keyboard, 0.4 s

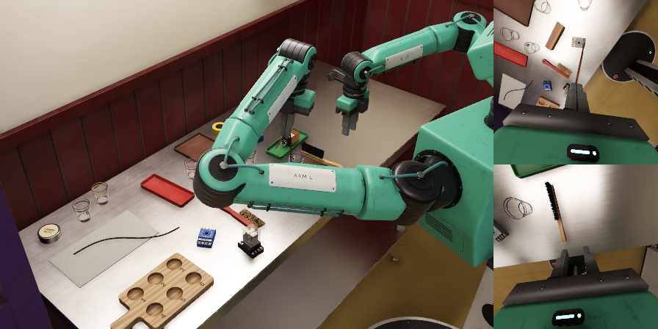R 312 899 1379, 0 100 0, 65 0 76, 30. L 98 755 1148, -8 100 1, 93 8 -37, 1. Base. Camera 1038, 0 60 80, 100 0 0

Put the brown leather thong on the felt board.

R> d59 r12 w23 L> a75 r24 s26 i1 q9 j2 x1
